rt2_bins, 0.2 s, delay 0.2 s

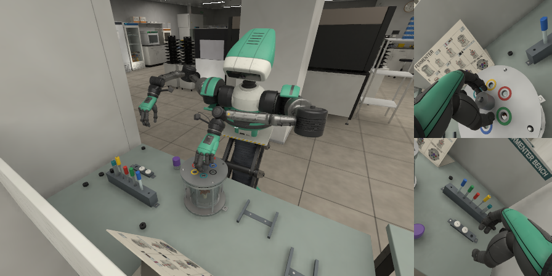R 340 -442 264, 1 -1 -100, 100 0 1, 41, tips 15 19 124, 23 75 125, 6 75 125, -10 40 66, -21 39 60. L 473 -51 205, 2 0 -100, -100 6 -2, 46, tips 15 -16 124, 24 -77 125, 6 -77 125, -10 -41 65, -22 -40 59. Base. Camera 1022 244 703, -77 -39 -51, -45 89 -1

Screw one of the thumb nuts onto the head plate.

0 149 143 123 128 128 132 145 128 128 128 128 128 128 128 128 128 128 128 128 128 128 128 128 128 137 128 128 128 133 128 128 128 128 128 128 128 128 128 128 128 129 128 129 129 128 128 128
